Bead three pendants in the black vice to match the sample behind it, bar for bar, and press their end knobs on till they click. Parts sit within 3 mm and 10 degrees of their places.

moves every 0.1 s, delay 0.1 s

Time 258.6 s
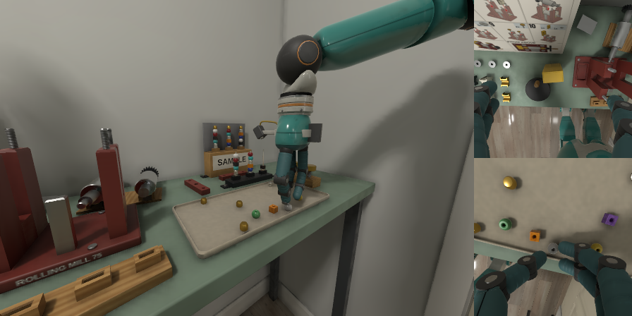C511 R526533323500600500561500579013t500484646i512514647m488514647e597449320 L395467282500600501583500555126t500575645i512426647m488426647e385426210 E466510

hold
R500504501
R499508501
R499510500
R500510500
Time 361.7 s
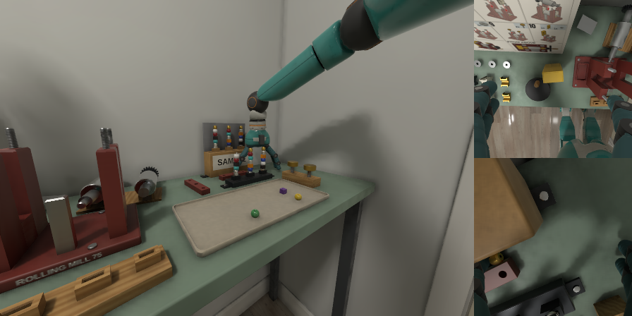C511 R520538394503599511597494523126t500416640i512582642m488582642e564451336 L395467282500600501584500555126t500575645i512426647m488426647e385426210 E466510

R504500502
R504500502
R504500502
R505500502
R505500502
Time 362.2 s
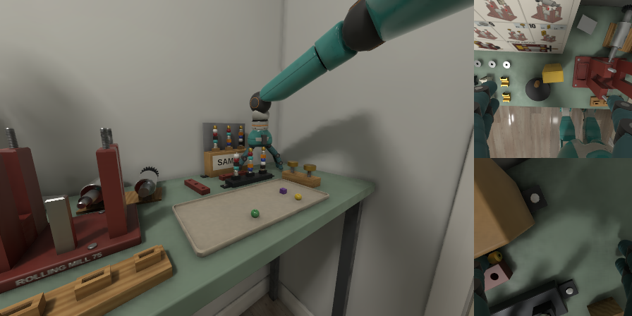C511 R522538395503599511597495523126t500416640i512582642m488582642e566451336 L395467282500600501583500555126t500575645i512426647m488426647e385426210 E466510

R504500502
R503500503
R503500503
R503500502
hold
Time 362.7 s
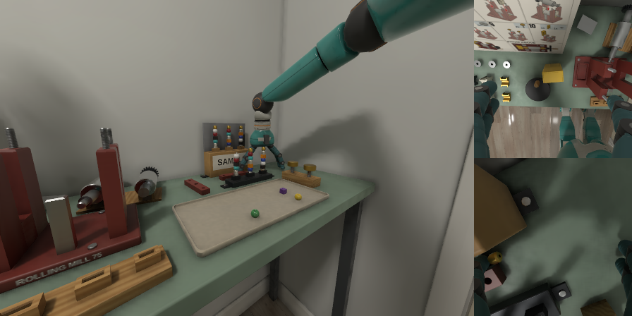C511 R524538396503599511597495523126t500416640i512582642m488582642e566452335 L395467282500600501583500555126t500575645i512426647m488426647e385426210 E466510

hold
hold
R501500501
R503500502
R504500503
R505500503
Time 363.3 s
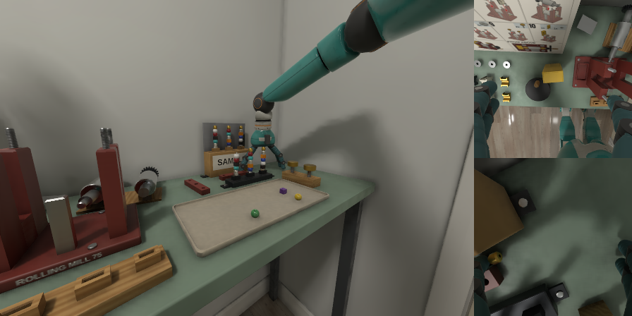C511 R525538397503599511597495523126t500416640i512582642m488582642e567452335 L395467282500600501583500555126t500575645i512426647m488426647e385426210 E466510

R505500503
R504500503
R504500503
R504500503
R505500503
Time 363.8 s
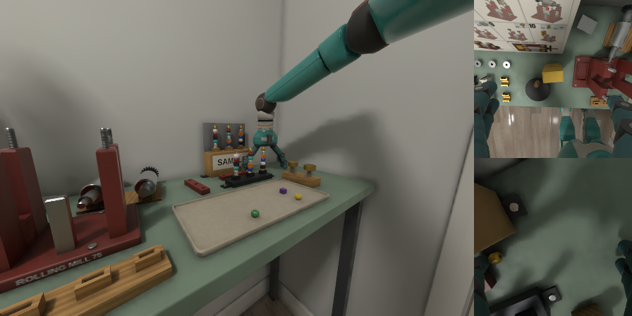C511 R528538398503599511597495523126t500416640i512582642m488582642e567453335 L395467282500600501583500555126t500575645i512426647m488426647e385426210 E466510

R505500503
R504500502
R504500502
hold
hold
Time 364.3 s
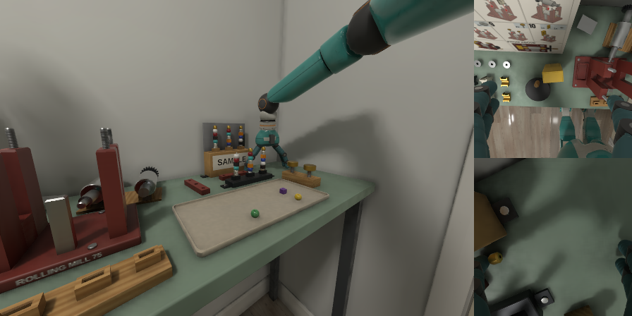C511 R530538400503599511597495523126t500416640i512582642m488582642e568453335 L395467282500600501583500555126t500575645i512426647m488426647e385426210 E466510

hold
R502500501
R504500502
R505500502
R504500502
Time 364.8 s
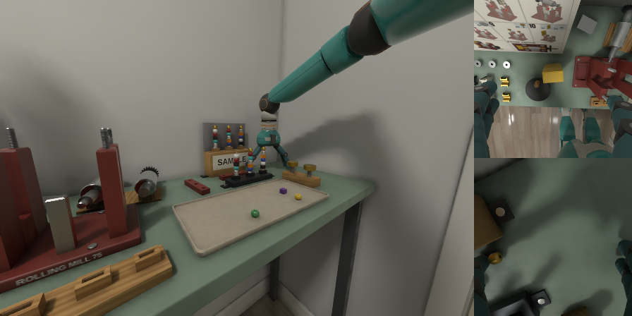C511 R531538400503599511597495523126t500416640i512582642m488582642e569453335 L395467282500600501583500555126t500575645i512426647m488426647e385426210 E466510

R504500501
R505500501
R505500501
R505500501
R505500501
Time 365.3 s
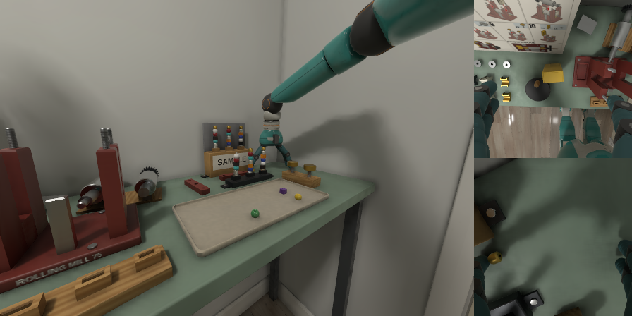C511 R533538401503599511597495523126t500416640i512582642m488582642e570454335 L395467282500600501583500555126t500575645i512426647m488426647e385426210 E466510

R506500502
R506500502
R505500501
R504500501
R504500501
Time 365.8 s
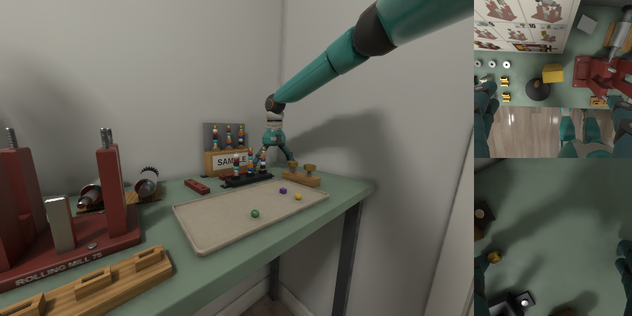C511 R536538402503599511597495523126t500416640i512582642m488582642e571454335 L395467282500600501583500555126t500575645i512426647m488426647e385426210 E466510

hold
hold
hold
R502500501
R504500502
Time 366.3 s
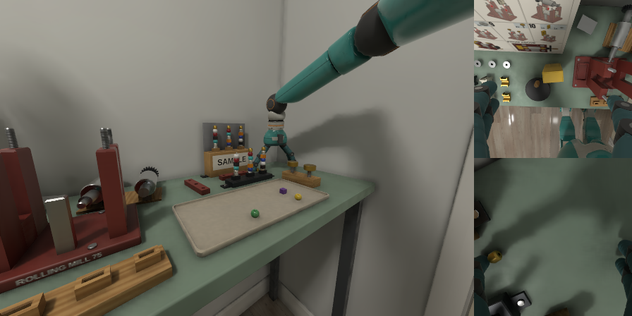C511 R537538402503599511597495523126t500416640i512582642m488582642e572454335 L394467282500600501583500555126t500575645i512426647m488426647e385426210 E466510

R504500502
R504500501
R505500501
R505501501
R505500501
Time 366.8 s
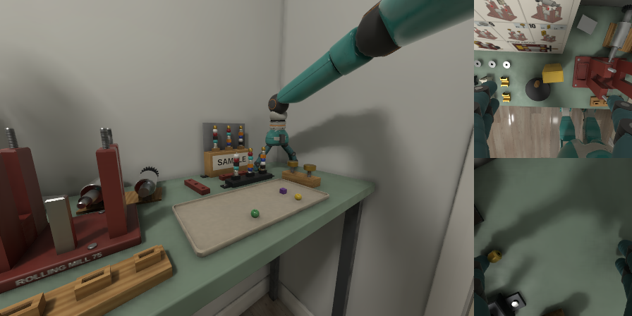C511 R540538403503599511597495523126t500416640i512582642m488582642e572454334 L395467282500600501583500555126t500575645i512426647m488426647e385426210 E466510

R505500501
R505500501
R504500501
R504500501e498496500
R504500501e499496499
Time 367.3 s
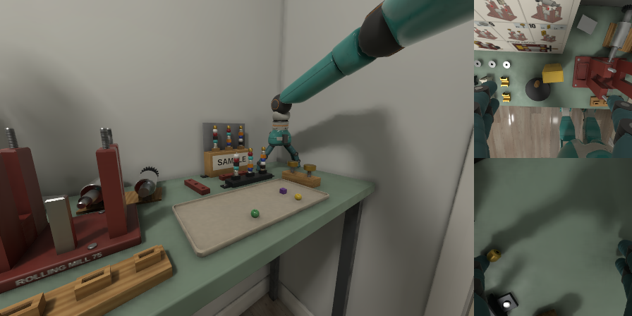C511 R542538403503599511597495523126t500416640i512582642m488582642e573454334 L395467282500600501583500555126t500575645i512426647m488426647e385426210 E466510

R504500501e500499500
R504500501e502502500
R503499501
R501500500
hold
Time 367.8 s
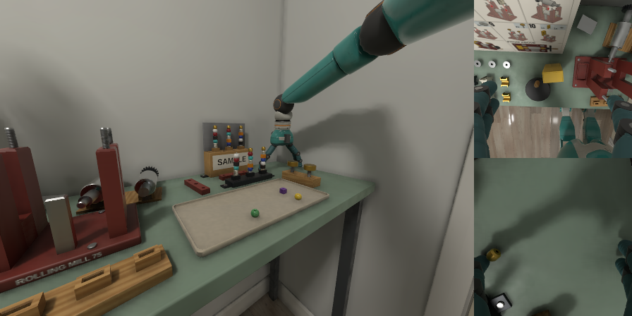C511 R544538404503599511597495523126t500416640i512582642m488582642e574454334 L395467282500600501583500555126t500575645i512426647m488426647e385426210 E466510

hold
hold
hold
hold
hold
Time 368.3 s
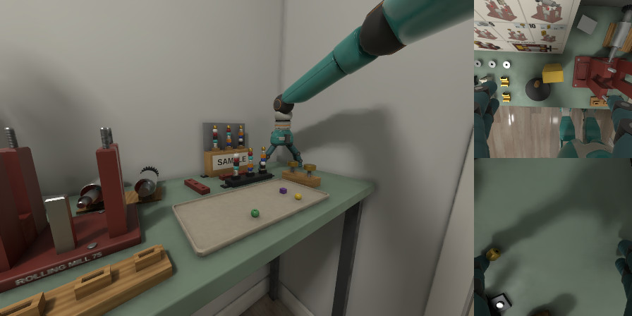C511 R544538404503599511597494523126t500416640i512582642m488582642e574454334 L395467282500600501583500555126t500575645i512426647m488426647e385426210 E466510

hold
R503500500500502500500
R505500499500503500500
R506500499500503500500
R505500499500503500500
R505500499500504500500
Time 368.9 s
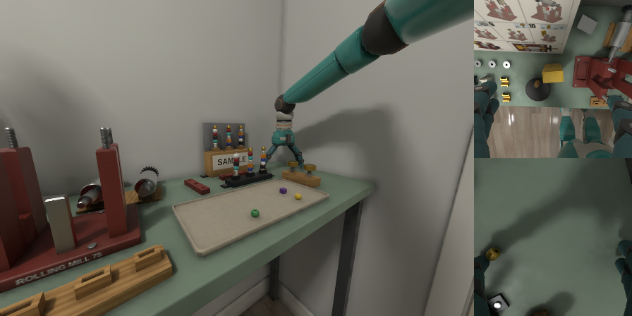C511 R546538403503599511598495519126t500416640i512582642m488582642e575454333 L395467282500600501584500555126t500575645i512426647m488426647e385426210 E466510

R506500499500504500500
R505500499500503500500
R504500499500502500500
R503500500500502500500
hold
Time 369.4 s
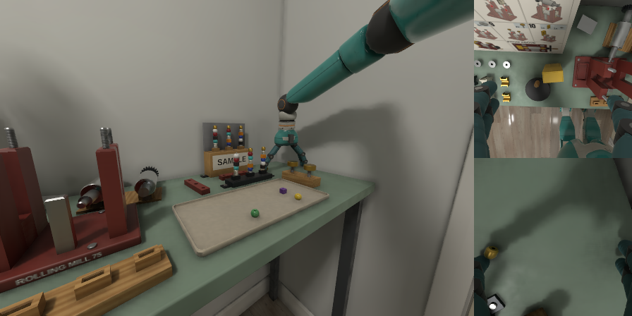C511 R549538403504599511599495513126t500416640i512582642m488582642e576454333 L394467282500600501583500555126t500575645i512426647m488426647e385426210 E466510

hold
hold
R499498499
R499496498
R498491498498498500500
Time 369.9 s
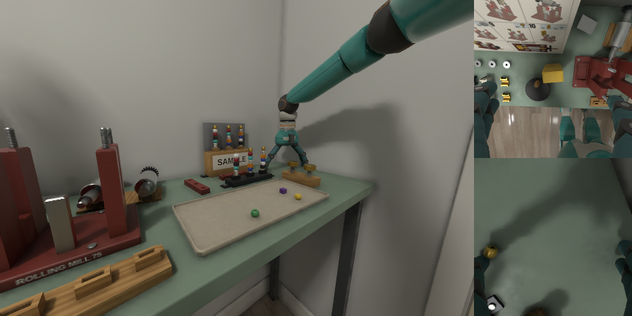C511 R548538403504599511599495513126t500416640i512582642m488582642e577453333 L395467282500600501583500555126t500575645i512426647m488426647e385426210 E466510

R496487498496495501500
R494483500495494502500
R495483502494494502500
R495485503495494501500
R497490503496495501500
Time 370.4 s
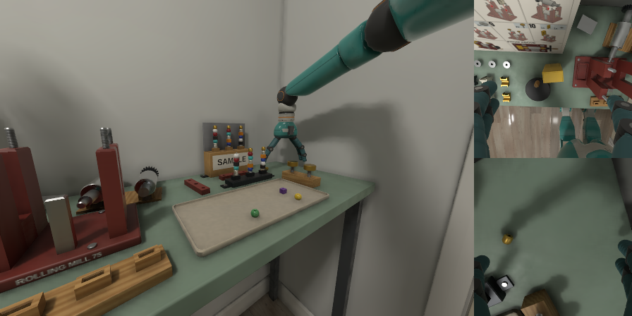C511 R546530402501600503598498522126t500416640i512582642m488582642e573453334 L395467282500600501583500555126t500575645i512426647m488426647e385426210 E466510

R498494502
hold
hold
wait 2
Rt500503502i500498502m500498502
Rt500506503i500495503m500495503
